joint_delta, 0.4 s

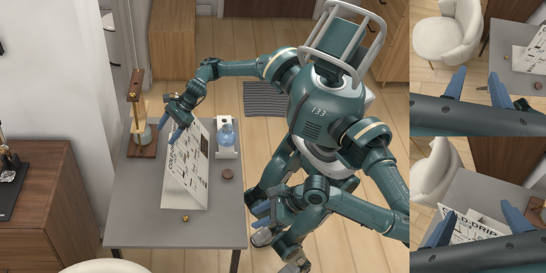R joints 52 52 -40 117 -132 87 41, 533 -250 328, 64 5 -77, 9 -100 0, 76. L joints 98 73 -78 118 -86 67 12, 477 249 423, 53 -37 -77, -57 -82 0, 39. Torso joints 420. Base. Camera 926 712 1450, -34 -58 -74, -87 49 2

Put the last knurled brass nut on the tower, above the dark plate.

R500500500500500499500500 L500499500500500501500500 B500499513
